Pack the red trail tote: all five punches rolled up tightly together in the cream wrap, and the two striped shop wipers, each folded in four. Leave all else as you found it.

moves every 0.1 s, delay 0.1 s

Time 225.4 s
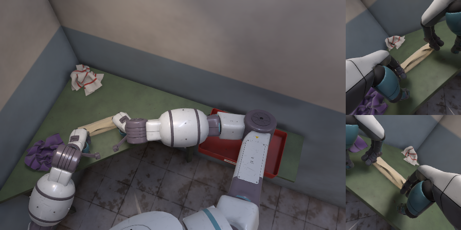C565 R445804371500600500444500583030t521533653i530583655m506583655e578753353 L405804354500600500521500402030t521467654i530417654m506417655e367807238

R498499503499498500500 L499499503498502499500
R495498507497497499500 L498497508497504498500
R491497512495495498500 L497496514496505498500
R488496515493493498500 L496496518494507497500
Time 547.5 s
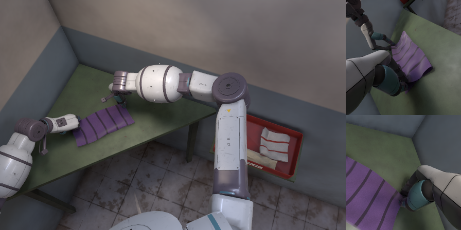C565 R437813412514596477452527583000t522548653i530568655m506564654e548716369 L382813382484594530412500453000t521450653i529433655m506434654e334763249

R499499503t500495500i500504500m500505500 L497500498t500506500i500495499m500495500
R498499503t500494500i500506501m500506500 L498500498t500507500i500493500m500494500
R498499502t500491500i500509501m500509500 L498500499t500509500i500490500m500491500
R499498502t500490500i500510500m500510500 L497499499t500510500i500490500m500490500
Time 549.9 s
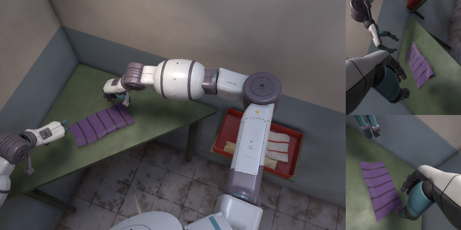C565 R440785400507600498408507538053t521522653i530595655m506595655e570707364 L379778361473587542416500445028t521466653i530418654m506418654e322748227

hold
Rt500499500
R499501500500499500500 L500499500
R492506496500494500500t500496500i500504500m500504500e494501502
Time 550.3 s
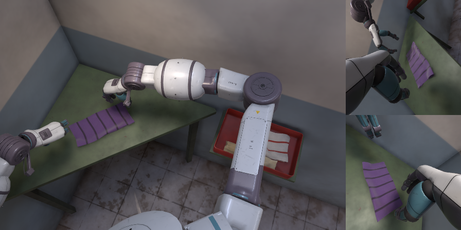C565 R440785400506600497407507537060t522518653i530598655m506598655e570707364 L379778361473587542416500445028t521466653i530418654m506418654e322748227

R483512492500490501500t500493500i500507500m500507500e485506505
R471520487500487501500e477512507
R464526483500487501500m500504500e468517509
R464526483500487501500e468518508
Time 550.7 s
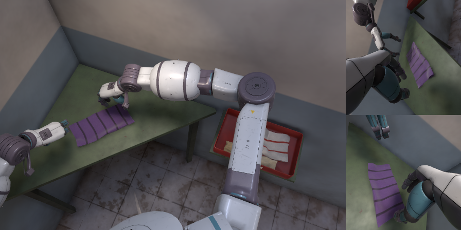C565 R434790397506600498403506526072t521512653i530604655m506604655e565710366 L379778361473587542416500445028t521466653i530418654m506418654e322748227

R470523486500487502500e475519505
R481516492500486502500
R490513495500486502500
R495512497500487502500
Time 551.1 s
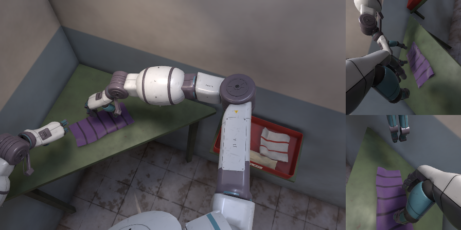C565 R421799391504600499400504506074t521511653i530605655m506606655e553717368 L379778361473587542416500445028t521466653i530418654m506418654e322748227

R494512497500487502500
R493511497500487501500
R493512497500487501500
R493511497500487501500
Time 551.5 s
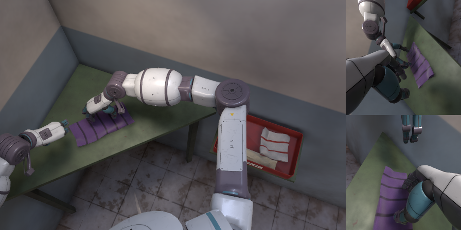C565 R418804389502600500401502487074t521511653i530605655m506606655e550725368 L379778361473587542416500445028t521466653i530418654m506418654e322748227

R493511496500487501500
R494511497500487501500e487512500
R494511497500487501500e486512500
R495510497500487501500e487513499
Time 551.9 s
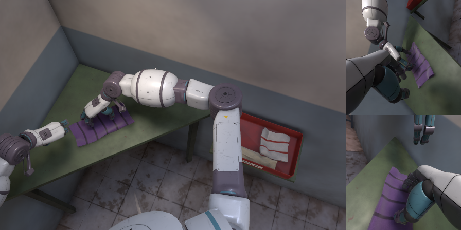C565 R415808388500600500405500468074t521511653i530605655m506606655e545731368 L379778361473587542416500445028t521466653i530418654m506418654e322748227

R496508498500488501500e488511499
R498505500500492501500
R500507499
R501508501
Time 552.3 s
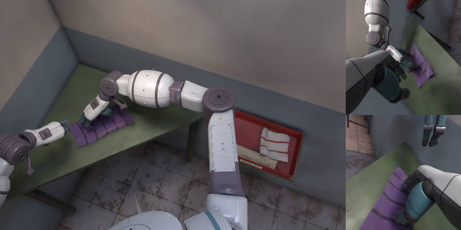C565 R413812387498600500412498453074t521511653i530605655m506606655e540736368 L379778361473587542416500445028t521466653i530418654m506418654e322748227

R500510501
R500509500
R500507500t500502500i500499500m500498500
R501506500t500505500i500498500
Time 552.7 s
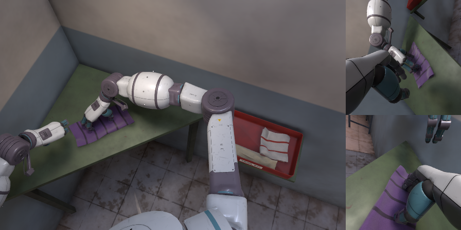C565 R413815387498600500412498453074t522511653i530605655m506606655e540738367 L379778361473587542416500445028t521466653i530418654m506418654e322748227

R502505501t500512500i500493500m500496500
R503505502499500500500t501522498i500487499m500493499
R503505502t502529496i500483498m500490498
R502505500t502521496i500486498m500490498
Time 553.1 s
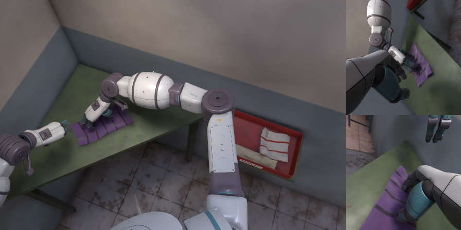C565 R414815388499600500412499453059t521520653i530597655m506601654e540737367 L379778361473587542416500445028t521466653i530418654m506418654e322748227

Rt500508499i500493499m500492500
R501504500t499498501i500497500m500495501
Rt499495502i500500501
Rt499495502m500498501
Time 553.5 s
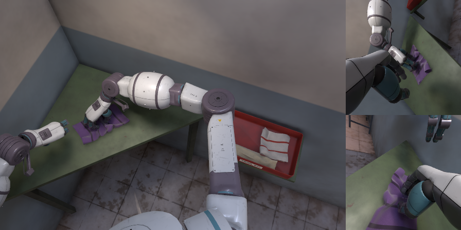C565 R414816388498600500412498453029t522538650i530585653m506590653e540738367 L379778361473587542416500445028t521466653i530418654m506418654e322748227

Rt499494502i500501501
R502504501t499491502i500504501m500502501
R504504502i500503501m500501501
R505505502t500488501i500507500m500504500
R504505502t500493501i500502500m499500500
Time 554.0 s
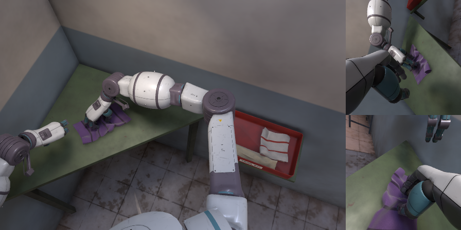C565 R415815388499600500412499453037t521532652i530589655m506590655e540738367 L379778361473587542416500445028t521466653i530418654m506418654e322748227

R504505502t500491501i500503500m500502500
R504505502t500496501i500498500m500498500
R504505502t500501500m500499500
R504505502t501508499i500495499m500497499
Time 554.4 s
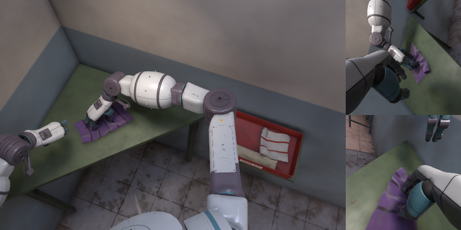C565 R416815389499600500412499453043t521527653i530591654m506591654e541738367 L379778361473587542416500445028t521466653i530418654m506418654e322748227

R504505502t502516497i500491498m500495499
R503505501t502523494i500485497m500492498
R503504500t502521494i500487497m500493498e502499500
R503503501t501514496i500490498m500494499
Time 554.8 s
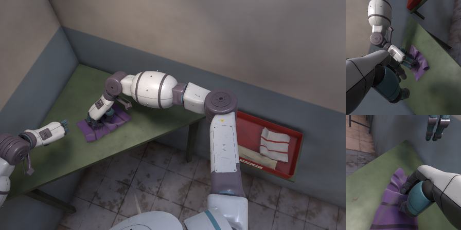C565 R417816389499600500412499453013t523547648i530578652m506584652e542738367 L379778361473587542416500445028t521466653i530418654m506418654e322748227

R504502502i500493499m500495500
R503502501t501507499i500492499m500495500
R504503502t501508498i499491498m500495500
R504503502t501509497i499490497m500495499
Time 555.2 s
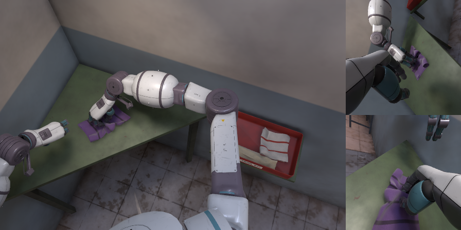C565 R418816390498600500412498453003t523553648i530575652m506578652e543738367 L379778361473587542416500445028t521466653i530418654m506418654e322748227

R504503502t501510497i500489497m501495499
R503504501t501511497i500489497m501495499
R504504501i500488496
R504504502t501512496i500487496m500495499
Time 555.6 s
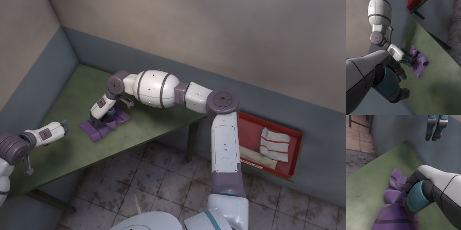C565 R419815391498600499412498453001t523554649i530575653m506575652e544738367 L379778361473587542416500445028t521466653i530418654m506418654e322748227

R505505502m500495499
R504505502i499486496m500495499
R504505501t501513495m500495498
R504505501i499486495m500495498
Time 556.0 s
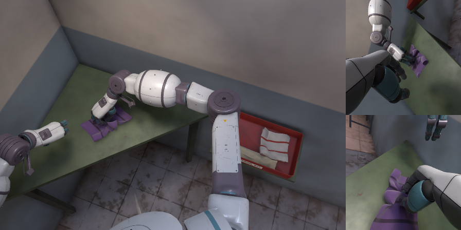C565 R421815391498600499412498453000t523554649i530574653m506573653e545738367 L379778361473587542416500445028t521466653i530418654m506418654e322748227

Rt501514495i500485495m500495498
R502505501
Rm500495498
Rt501515494m500494498
Ri499484495
hold
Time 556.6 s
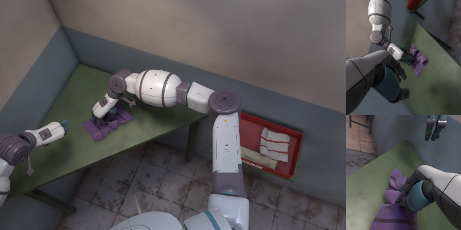C565 R421815392498600499412498453000t523554650i530574654m506572653e545738367 L379778361473587542416500445028t521466653i530418654m506418654e322748227

hold
Rt501516494i500484494m501494498
R501505500
R501501500
R502497500t501517493i499483494m500493497
R501490500
R500483500e502488502
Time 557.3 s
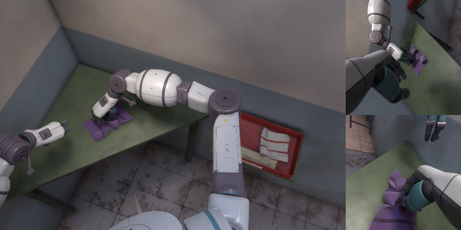C565 R422814392498600499412498453000t523554650i530573654m506571653e546737367 L379778361473587542416500445028t521466653i530418654m506418654e322748227

R500479500
R501478500t502518493
R502479499500501500500
R503480499500502499500i500483494
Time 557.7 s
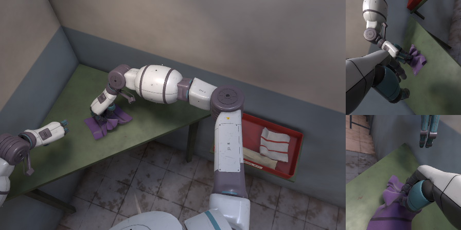C565 R422804392498600500412499453000t523554651i529574655m506570653e548732367 L379778361473587542416500445028t521466653i530418654m506418654e322748227

R503480500500502499500i500482493
R502480500500502500500m500494498e505486501
R502480499500502500500
R503479499500502499500
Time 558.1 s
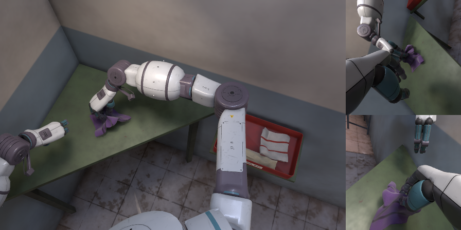C565 R423797391499600500410499456000t523554651i530573655m506570653e550728368 L379778361473587542416500445028t521466653i530418654m506418654e322748227

R505481498500502499500t501519492i499482493
R506481498500503500500
R508482498500504500500m501494497
R509482497499504500500e515487498
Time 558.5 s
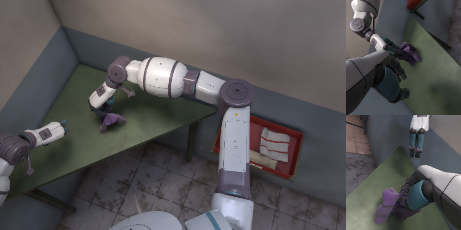C565 R425789391500600500409500459000t523554651i530573655m506570653e553723368 L379778361473587542416500445028t521466653i530418654m506418654e322748227

R510483497499505500500
R510482497500505500500
R511483497500505500500
R510483497500505500500
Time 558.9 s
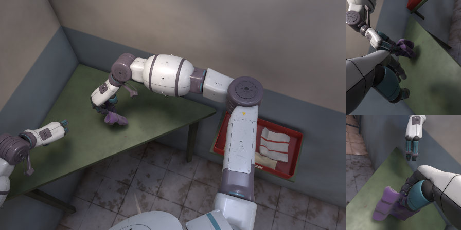C565 R429782389500600500406500465000t523554651i530573655m506570653e559719367 L379778361473587542416500445028t521466653i530418654m506418654e322748227

R508487497500504500500
R506491498
R503496499499501500500
hold
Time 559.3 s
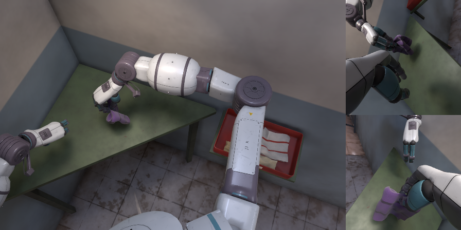C565 R433777388500600500405500470000t523554651i530573655m506570653e564716366 L379778361473587542416500445028t521466653i530418654m506418654e322748227

hold
hold
hold
hold
